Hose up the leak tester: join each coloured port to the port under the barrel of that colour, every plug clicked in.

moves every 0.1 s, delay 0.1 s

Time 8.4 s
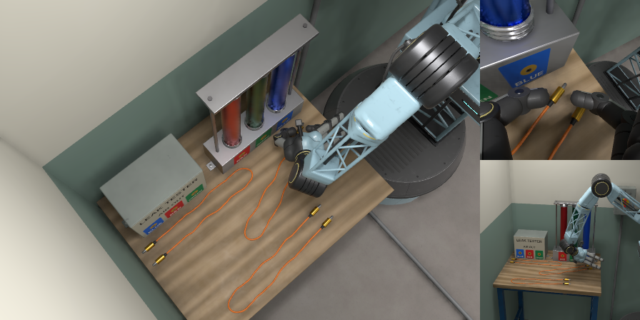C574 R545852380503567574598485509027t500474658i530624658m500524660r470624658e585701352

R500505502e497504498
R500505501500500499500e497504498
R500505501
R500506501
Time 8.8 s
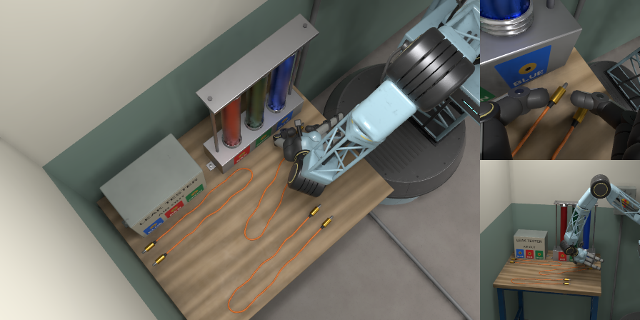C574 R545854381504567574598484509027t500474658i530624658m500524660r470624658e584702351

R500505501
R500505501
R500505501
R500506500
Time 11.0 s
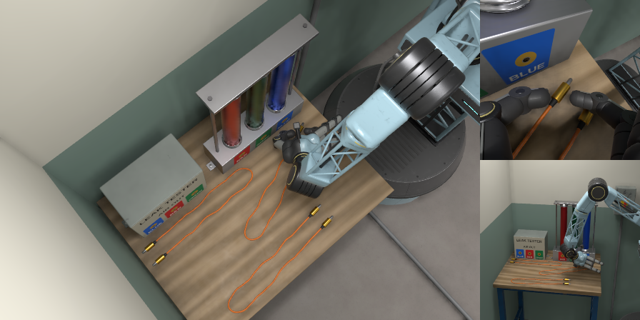C574 R545860381504567574598485509021t500476657i530624658m500521660r470624658e582707349

Rt500503500m500495500
Rm500495500
Rt500503501m500495500
Rt500503501m500495500
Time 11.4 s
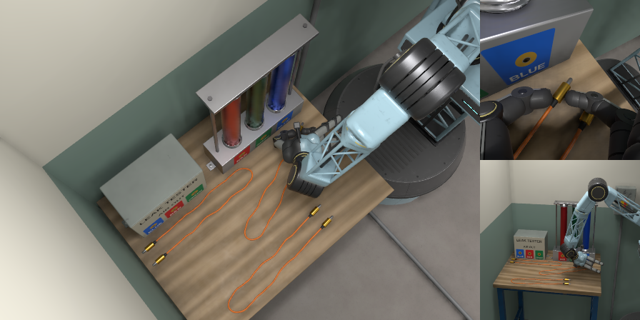C574 R545860381503568574598485509013t500478657i530624658m500515660r470624658e582707349

Rt500500501m500501500
Rt500501499i500499500m500496497r500499500
Rt500503499i500499501m500495497r500499501
Ri500499501r500498501
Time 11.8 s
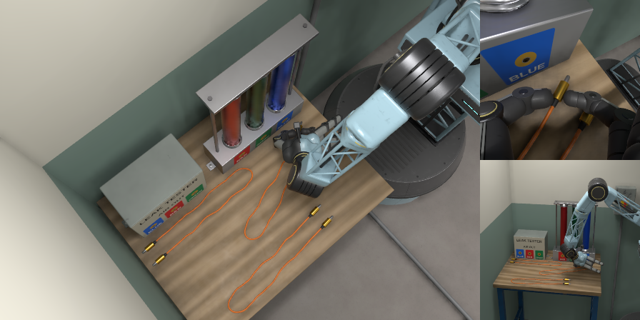C574 R545860381503568574598485509010t500479656i530621661m500513658r470621661e582707349

Ri500500499m500496499
hold
Rt500503499i500499500m500496499r500497502
Rt500504499i500497503r500496503
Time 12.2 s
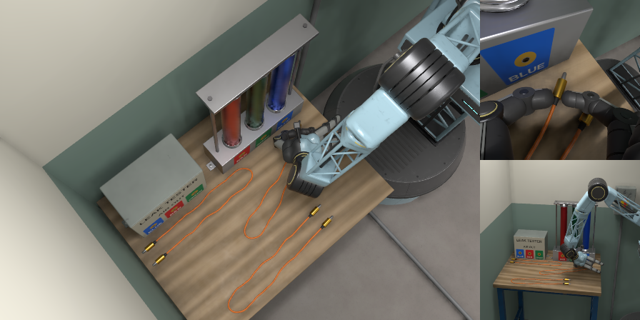C574 R545860381503568574598485509009t500480657i530620660m500512659r470620660e582707349

Ri500497503m500495498
Rt500505499i500496504m500493498r500497503
Rm500492497r500497503
Rt500506498r500496503
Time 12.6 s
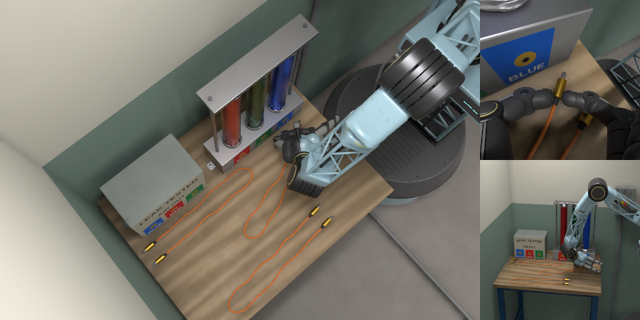C574 R545860381504567574598484509008t500480657i530617663m500512659r470618663e582707349

Rt500507497i500501499m500490495r500496503
hold
R501503501500500500500t500508497m500489494r500496503
hold
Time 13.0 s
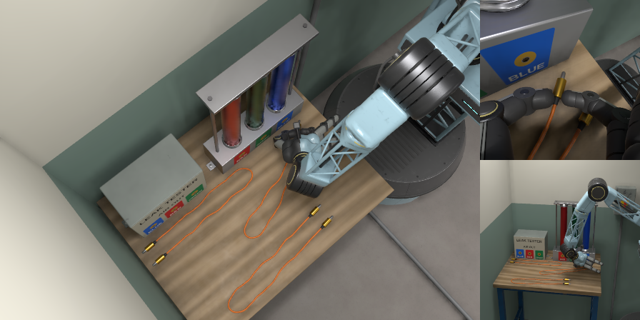C574 R545860381504568574598484509008t500480657i530616665m500512660r470617664e582707349

Rt500509497i500508493m500487494r500507495
Rr500515487
Rr500518483
Ri500508493m500487493r500509491
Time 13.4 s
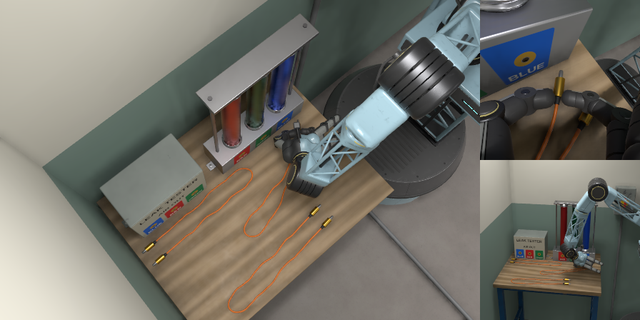C574 R545860381504568574598484509007t500481657i530619662m500512660r470628654e582707349

Rt500508496i500508493r500500499
Ri500506494r500495505
Rr500495505
hold
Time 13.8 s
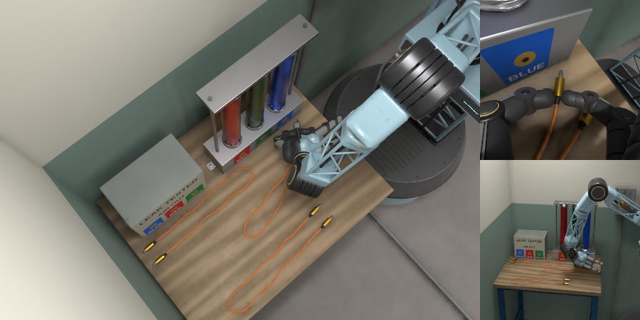C574 R545860381504568574598484509007t500481657i530623659m500512660r470627655e582707349

hold
hold
Ri500501499r500495504
Rt500517491i500498501m500475483r500493506
Rt500524485i500495504m500465472r500493506
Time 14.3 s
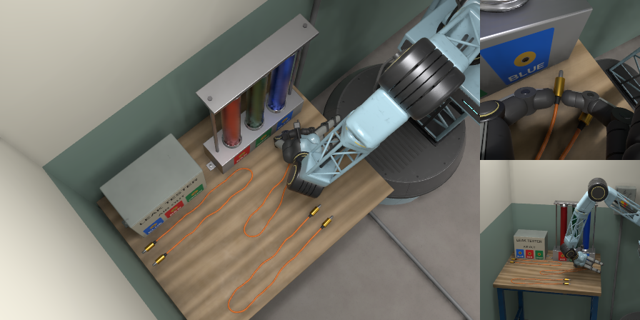C574 R545860381504568574598484509007t500481657i530619662m500512660r470623658e582707349

Ri500493505r500492506
Ri500495504r500492506
Ri500497502r500492506
Ri500508494r500507494
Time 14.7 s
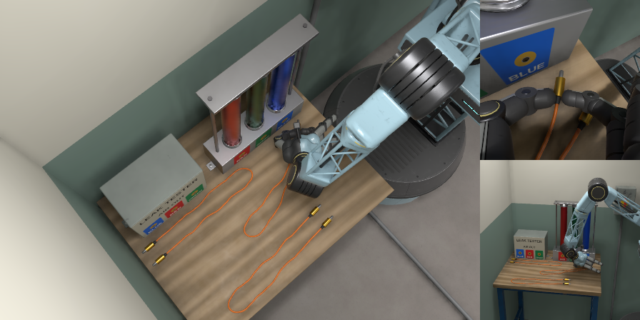C574 R545860381504568574598484509007t500482658i530609669m500512660r470616664e582707349

Ri500510492r500516486
Ri500513490
Ri500512490
Rr500499500
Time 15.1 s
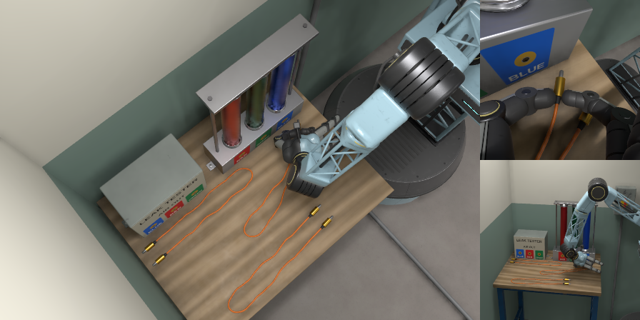C574 R545860381504568574598484509007t500482658i530622659m500512660r470631651e582707349

Rr500496504
Rr500496504
hold
hold
hold
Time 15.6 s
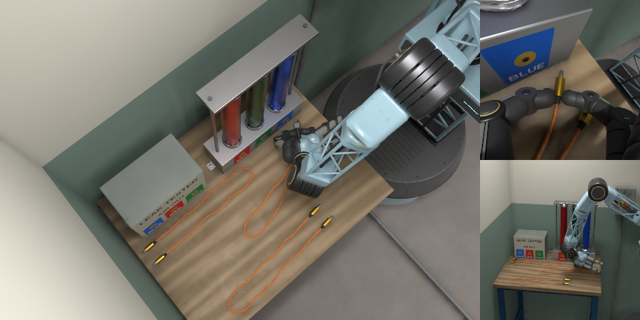C574 R545860381504568574598484509007t500482658i530625657m500512660r470627655e582707349

R500494499500499500500
R500485496501498500500
R498476487501496501500
R496473476502494502500
R493475464502493502500
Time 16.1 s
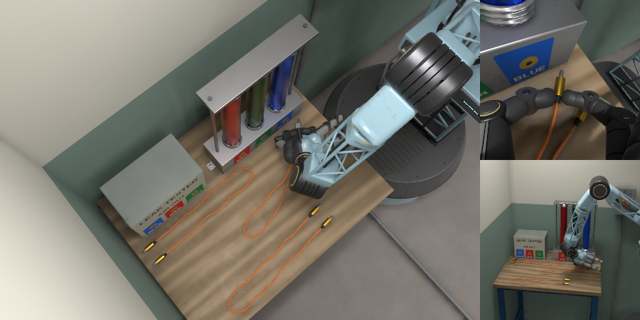C574 R544853377500567574598485514007t500482658i530625657m500512661r470627655e587701350

R491481457503492502500
R489486453503492502500
R490490451503492503500
R490493451503492503500e514514477
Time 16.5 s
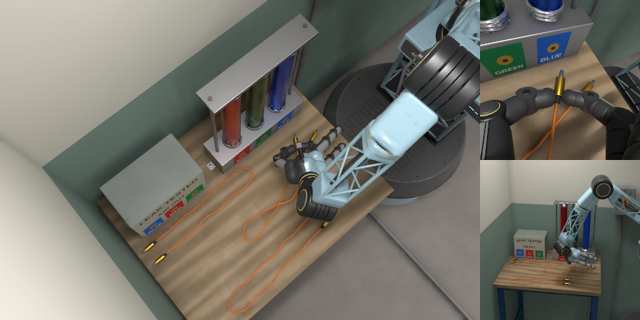C574 R540845359489564576596487524007t500482658i530625657m500512661r470627655e593702344

R488495452503492503500
R484497453502491503500
R480498456501491503500
R474499459500491503500
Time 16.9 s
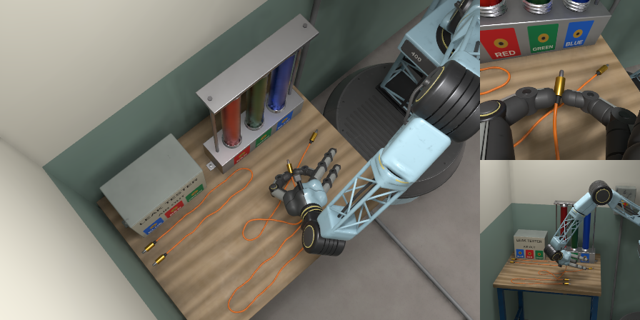C574 R534842338478561576593490535007t500482658i530625656m500512661r470627655e597709336

R469500462500490503500
R464501468499490502500
R459503473498490502500e494516494
R454504481497490502500e491515497
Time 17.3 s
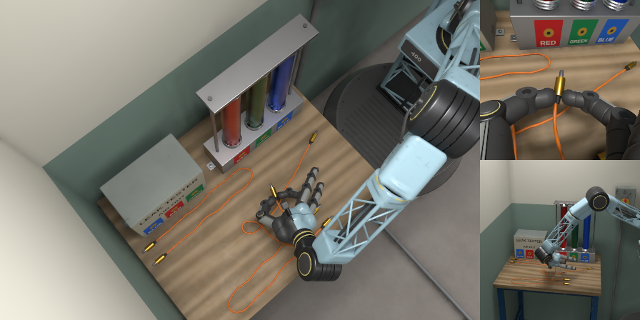C574 R520842322466560572588493547007t500482658i530625656m500512661r470627655e594717332

R453505485496491501500e487513501
R452507490496491500500
R450507494496491501500
R451509497496491501500
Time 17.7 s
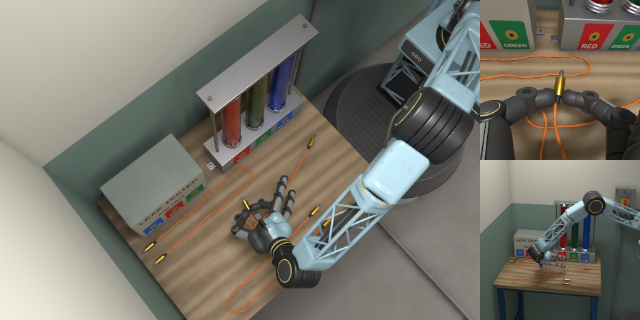C574 R500845316457563565581495558007t500482658i530625656m500512661r470627655e587724333

R453508500496491500500
R460509505496492500500
R468508509497493501500
R479506510498495501500
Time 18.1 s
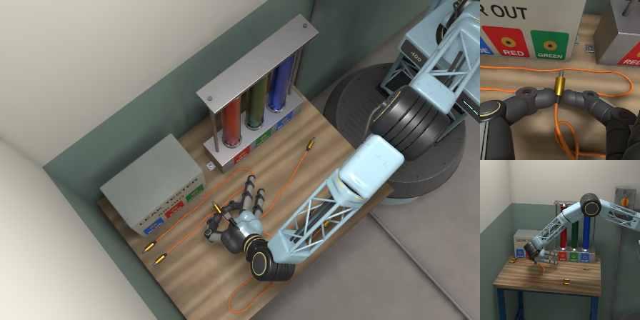C574 R482848316450566557574498567007t500482658i530625656m500512661r470627655e580728337

R488504508
R495502506499498500500
R498501503
hold
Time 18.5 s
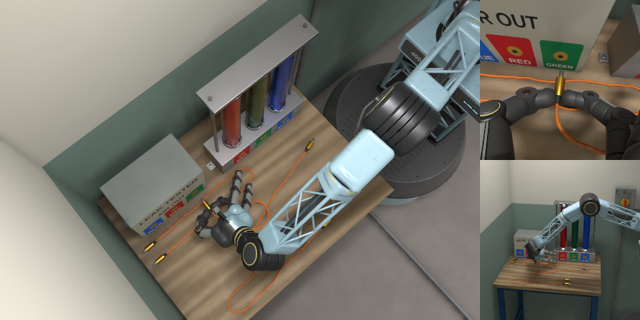C574 R477850318448566553571499570007t500482658i530625656m500512661r470627655e578727338

hold
hold
R500499500
R499499501
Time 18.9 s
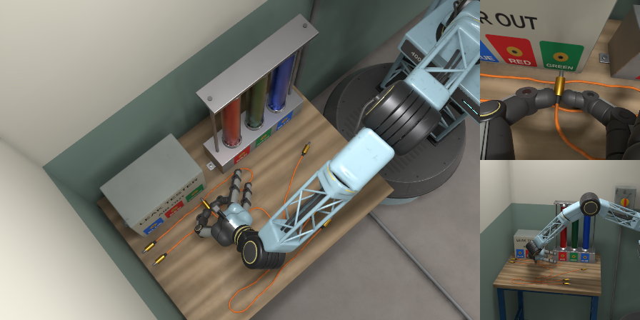C574 R477850318448566553571499570007t500482658i530625656m500512661r470627655e578727338

R497498502499500499500
R496497503498501499500
R496497503498501499500
R496498502499500499500
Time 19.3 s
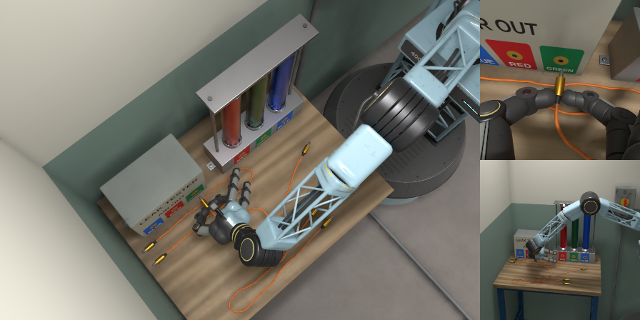C574 R476849319449568552572500570007t500482658i530625656m500512661r470627655e577726340

R496499502499500499500
R496499503499500499500
R496499504499500499500
R497499504
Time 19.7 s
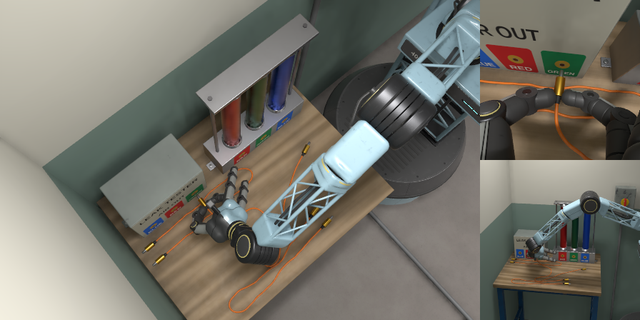C574 R474848321450570551572500570007t500482658i530625656m500512661r470627655e575725342

R497499504e500499501
R497499503e501500500
R498500503
R498500503
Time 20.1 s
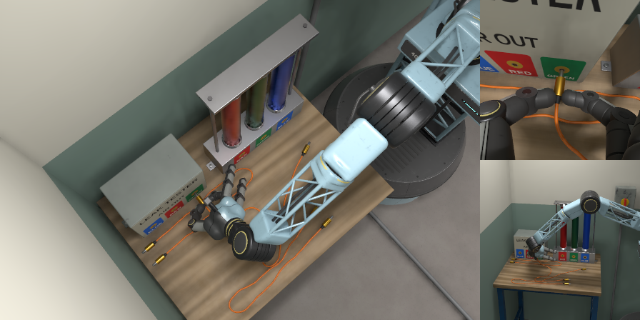C574 R473848322450570551572500570007t500482658i530625656m500512661r470627655e575725342

R498500503
R498500503
R497500504
R496500505
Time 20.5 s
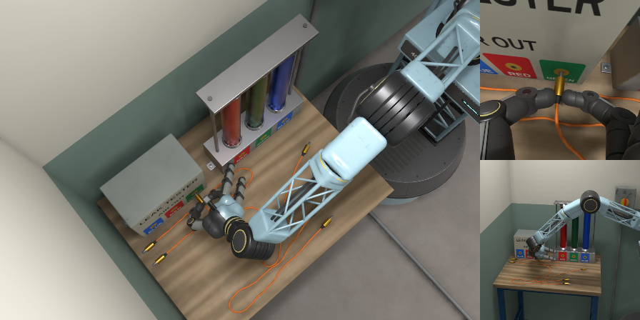C574 R472848323450570551571500570007t500482658i530625656m500512661r470627655e575725342

R496500505
R496500506
R495500507
R494500508
